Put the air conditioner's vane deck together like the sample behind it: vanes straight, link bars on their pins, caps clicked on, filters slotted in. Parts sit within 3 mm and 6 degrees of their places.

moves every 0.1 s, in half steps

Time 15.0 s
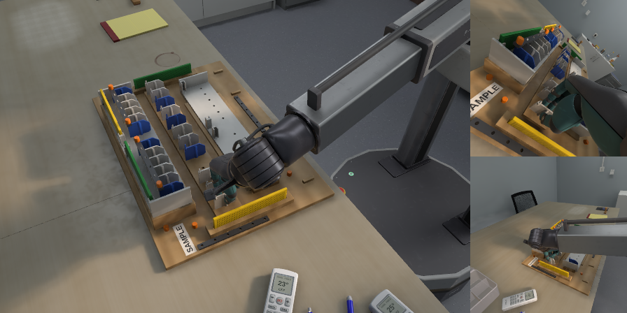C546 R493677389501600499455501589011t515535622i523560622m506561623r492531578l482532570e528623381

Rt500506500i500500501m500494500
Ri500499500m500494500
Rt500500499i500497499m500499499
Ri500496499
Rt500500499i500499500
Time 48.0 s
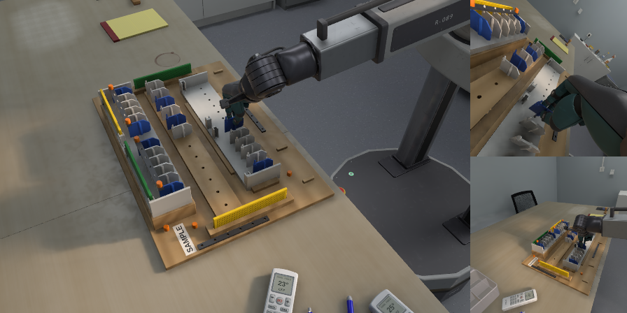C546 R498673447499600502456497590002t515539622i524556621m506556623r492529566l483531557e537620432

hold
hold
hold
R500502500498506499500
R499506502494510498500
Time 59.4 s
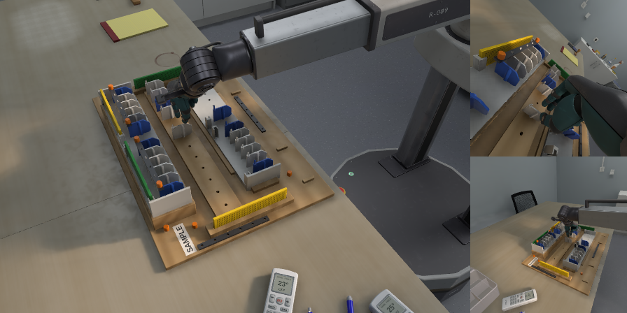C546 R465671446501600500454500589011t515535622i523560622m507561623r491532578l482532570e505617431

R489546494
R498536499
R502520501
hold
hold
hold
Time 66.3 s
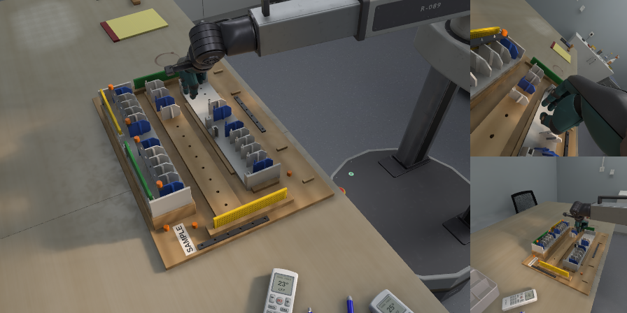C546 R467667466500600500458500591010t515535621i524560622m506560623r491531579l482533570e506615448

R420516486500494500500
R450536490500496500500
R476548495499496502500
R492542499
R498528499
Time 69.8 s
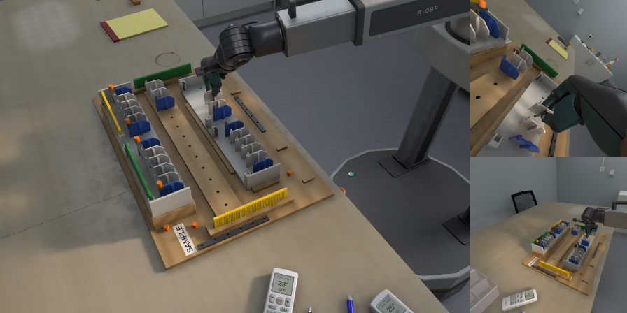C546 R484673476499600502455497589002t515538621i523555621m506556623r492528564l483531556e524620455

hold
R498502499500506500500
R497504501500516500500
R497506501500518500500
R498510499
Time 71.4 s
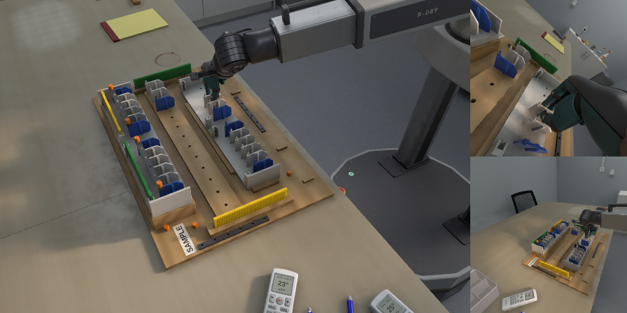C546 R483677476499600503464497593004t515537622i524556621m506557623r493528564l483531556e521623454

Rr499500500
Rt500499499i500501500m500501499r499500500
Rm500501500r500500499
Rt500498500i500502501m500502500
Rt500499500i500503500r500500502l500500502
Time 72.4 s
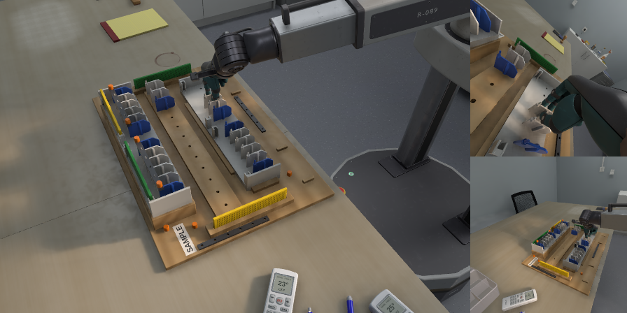C546 R483677476499600503464497593010t515535622i523560622m506560623r491531575l482532566e521623454

R500488500r500501503
R499464502r500500503l500500504
R477452504498498499500
R441458510498494499500
R406472517498492499500
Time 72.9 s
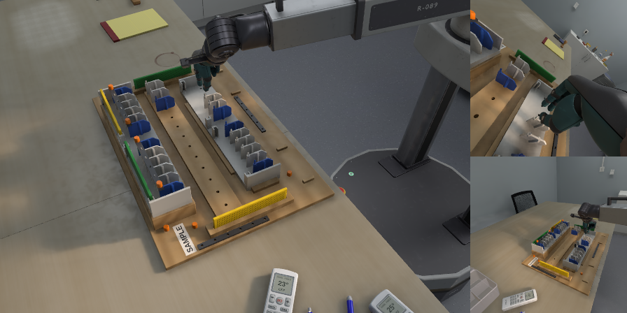C546 R476668478499600502461498592010t515535622i523560622m506560623r491531578l482532570e517616456

R391490519498492499500
R388500521498492499500
R391502519498492499500
R406514517498492499500
R434536512497494501500
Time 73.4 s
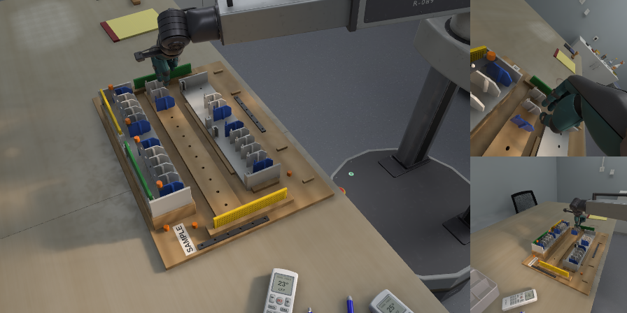C546 R449669482501600500455501589010t515535622i523560622m506560623r491531578l482532570e490616461

R464548506499496502500
R486546503
R497532501
hold
hold
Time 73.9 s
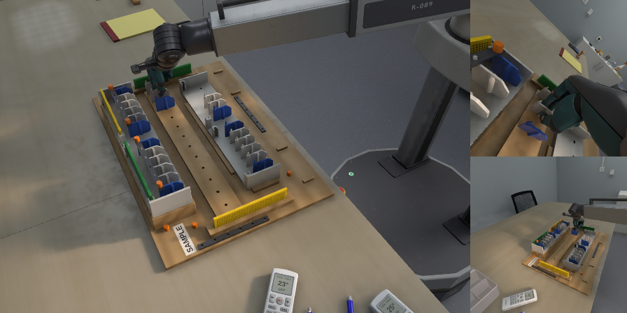C546 R446677483500600499454501589010t515535622i523560622m506560623r491531578l482532570e486624462

hold
R501500498t500504500i500497499m500497500
Rt500505500i500495499m500495500
Rt500505500i500498500
Rt500500499i500501501
Rt500505498i500504501m500498499r500500499
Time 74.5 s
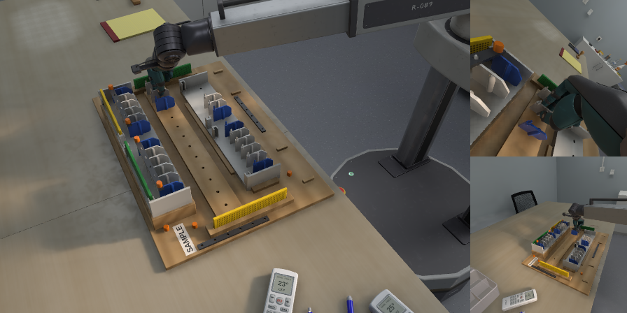C546 R446677483500600499454501589005t515538623i524558622m506557623r491531578l482532570e486624462

Rt501510496i499501500m500496498r500499496l501500497
R498490499t500509497l502499496
R500472500t500506498r500499496
R517462500t499504498r500499496l501499496
R547470500r500499496l501500497
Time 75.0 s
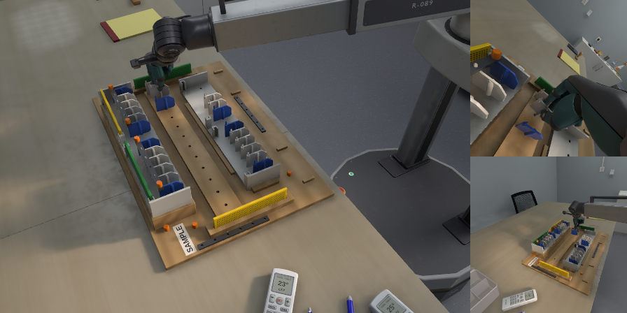C546 R447672483500600499454501589003t516540621i523560622m506557623r492530574l483531565e488620462

R573480499502500501500r500499496l501500497
R588492498502502501500t499505499i500498500r500499496l501500498
R592498498502502501500
R590500499502502501500t500506498m500495498r500500496l501500498
R577500499t500507497i500497499
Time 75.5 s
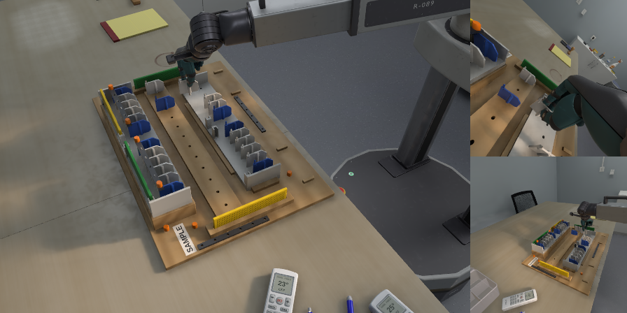C546 R469670483499600501455499589003t516540622i523560622m506556623r492529569l483530561e510617462

R565502498503502499500t500508497r500500496l501500498
R548510498t499506498i500498500r500500496l500500498
R526518499t499504499i500499500m500496498l500501500
R511518500r499501499
Rt499505498l501500502
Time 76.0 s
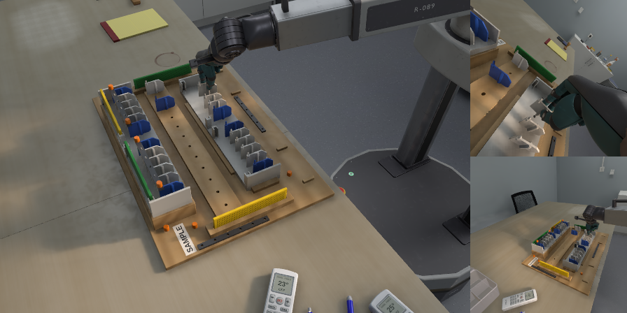C546 R480672482499600502456498590004t516540622i524560622m507556623r492529566l483531558e521620461

Rl501500502
hold
hold
R498502499500490500500
R501502498502482501500
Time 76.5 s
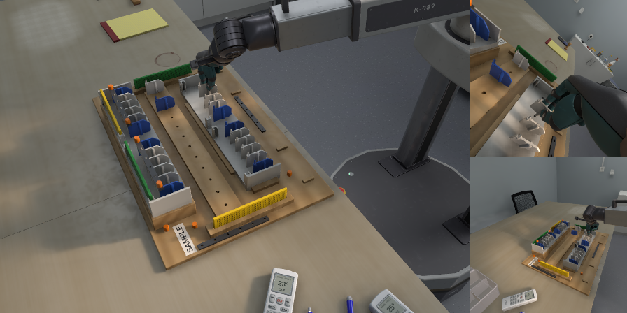C546 R480673482499600502453498588003t516540622i524560622m507557623r492530567l483531559e521620461

R503500499502480501500
R501500498500480500500
R500500500499488502500
hold
hold
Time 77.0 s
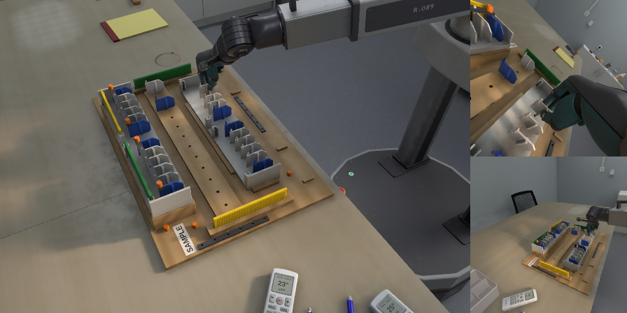C546 R481673482498600502442497582003t516540622i524560622m507557623r492530567l483531559e525620463

R498502499
hold
hold
R500500500501500498500
R500502500503500499500
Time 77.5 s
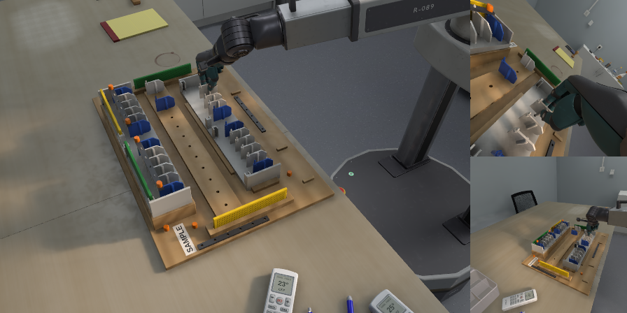C546 R481673482498600503443497582003t516540622i524560622m507557623r492530567l483531559e525620463

R498506499503500499500
R498510499
R500510500
R500510500
R498510499
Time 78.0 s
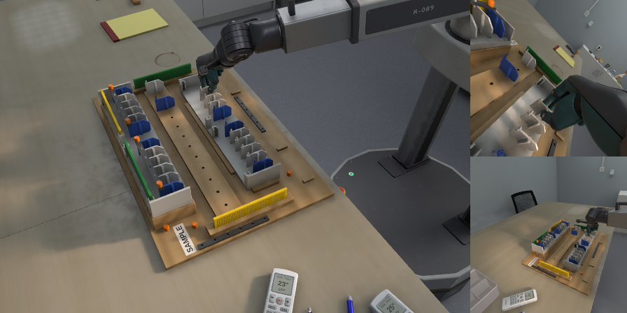C546 R481675482498600504443496582003t516540622i524560622m507557623r492530567l483531559e525622462

R497510501
R497508501
R499504502
hold
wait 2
Rt500502499m500498499r500500499l500500501
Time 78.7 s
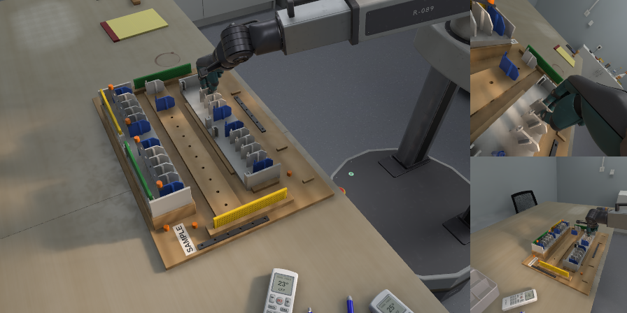C546 R481677482498600504443496582003t516540622i524560622m507557623r492530567l483531559e525624463

Rt500499500i500501500m500501500r500500499l499500500
Rr500500499l501500500
Ri500501500m500501500r499500500l501500500
Rt500499500i500501500m500501500r500500501
Ri500502500m500501500r500500501
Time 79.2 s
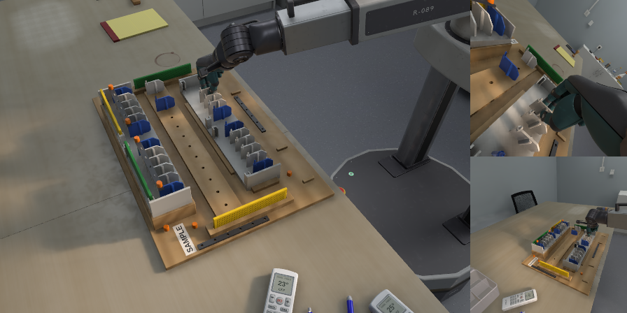C546 R481677482498600504443496582006t516539622i524561622m507558623r492530567l482531559e525624463

Rt500498500i500501500m500501500r500500499
Rt500497500m500502500r500500503l500500502
Ri500499500r500500505l500501505
Ri500498500r500500506l500501508
Rr500500505l500501505
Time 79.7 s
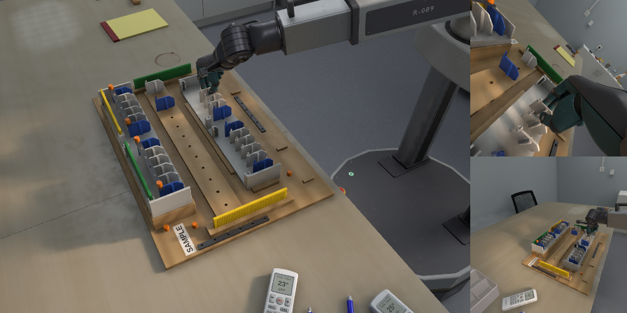C546 R481677482498600504443496582011t516535622i524561623m507560623r492530572l482531564e525624463

Rt499499500r500501503
R498494499r500501503l500501502
R498476499r499501503l500501504
R490460503500502500500
R465454508498504499500r500501501l500500502
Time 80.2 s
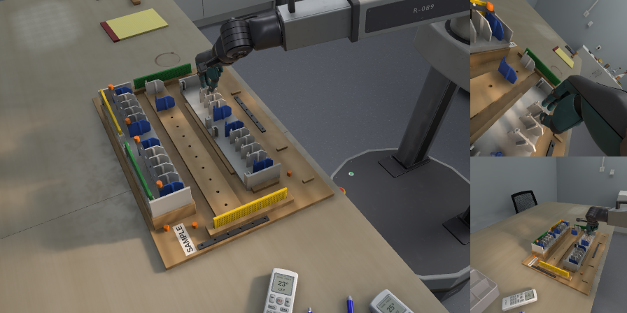C546 R480672483498600504443496582011t515535622i524560622m507561623r491531578l482532569e524620463

R437462515498506499500l500500501
R414480520498508499500l500500501
R403496522498508499500
R399502525496510499500
R401502525496508499500
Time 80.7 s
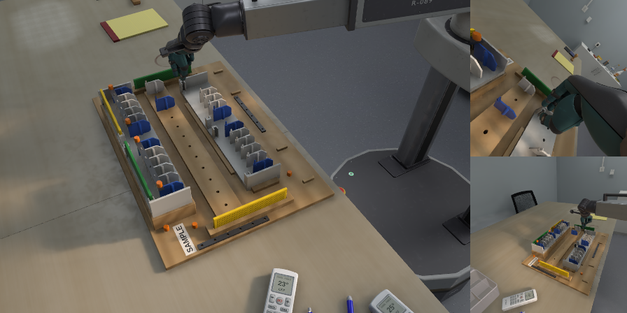C546 R458667488500600501449499586011t515535622i524560622m507561623r492532578l482532570e500615467

R407504521498508499500
R418512519498508499500
R446530512
R474544507499504502500
R493544502
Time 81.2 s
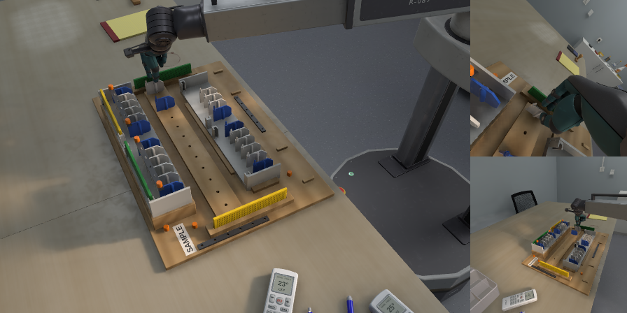C546 R441673492501600499454501589011t515535622i524560622m507561623r492532578l482532570e481620470

R498530499
R501516498
hold
hold
Rt500501500m500499500
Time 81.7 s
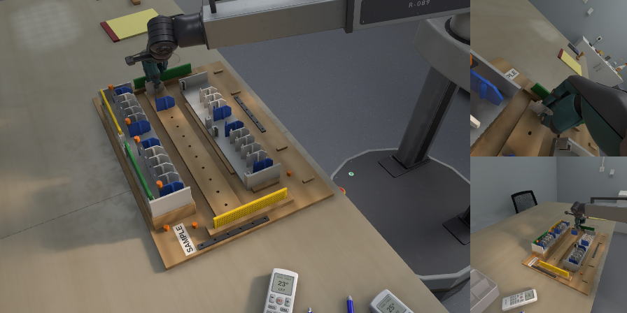C546 R441677492500600499455501589011t515535622i524560622m507561623r492532578l482532570e481624470

R498500499t500504500i500496499m500495500
Rt500505500m500495500
Rt500505500i500496499m500494500
Rt500499500m500499500
Ri500499500
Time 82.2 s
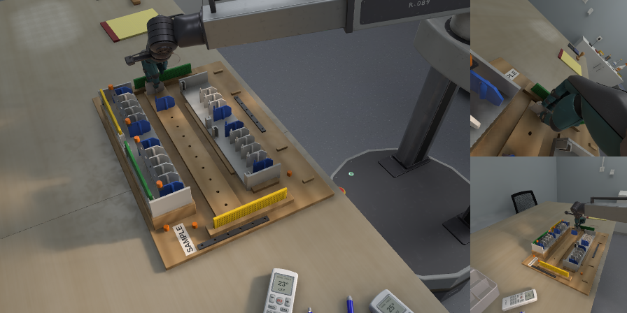C546 R441677492500600499455501589005t515536623i524556621m507557624r492532578l482532570e481624470

Rt500504498i500501500m499496498
Rt501510497i499499500m499494498r500499497l501500499
Rt501512496i499497499m499493497r500499496l502499496
R500482500r500499496
R500458500t500508497r500499496l502499496
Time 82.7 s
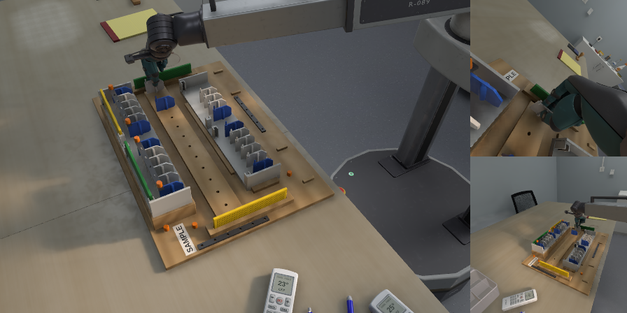C546 R441675492500600499455501589003t515539622i523556621m506555623r492531575l483531566e481623470

R520442499t500506498i500498500m500495498r500499496l501499496
R546436496502500501500r500499496l501499496
R577452492r500499496
R599480492502500501500t500507498r500499496l500500498
R608498491502502501500t500508497i499497499r500499496
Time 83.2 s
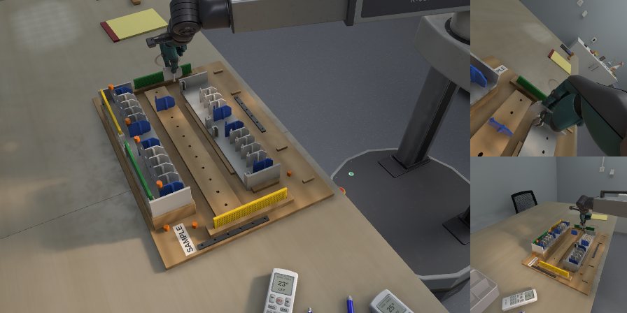C546 R459664491499600501455499589003t515538622i524556622m506556624r492529570l483530561e496612469

R610502491502502501500t500509496m499494497r500499496l500501498
R591514491r500500496l501501498
R567532493503500499500t500509497l501501498
R536542496t500508498m500494498r500500497
R513542499t500506498i500498499m500495498r499501498
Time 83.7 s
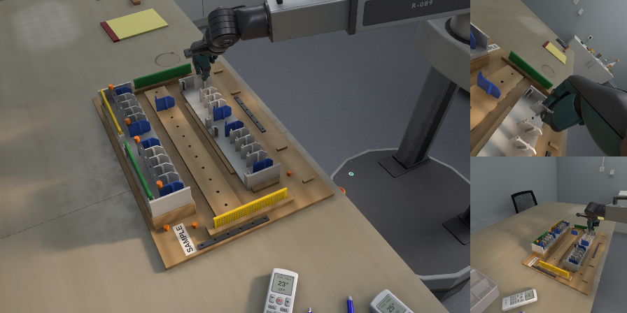C546 R477670489499600502455497589003t515538622i523556621m506556624r492529566l483531558e517617467

R500528500i500498500l500500502
R497512501r499501500
Rl501500503
hold
hold
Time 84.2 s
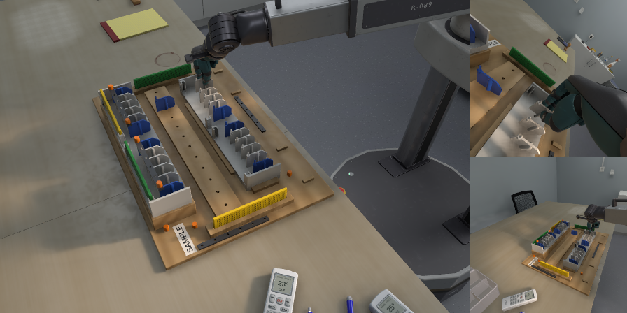C546 R477673489499600502455498589003t515538622i523556622m506556624r492530567l483531559e517620467

R498502499
R498504499
R498506499
R500508500
R500510500
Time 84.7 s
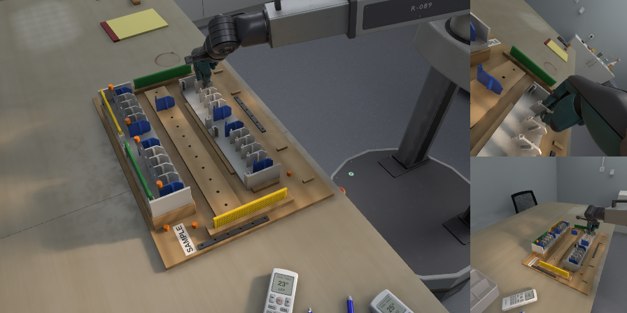C546 R477674489499600502455498589003t515538622i523556621m506556624r492530567l483531559e517621467

R500512500
R498512499
R497510501
R499506502t499506498r500500499
hold
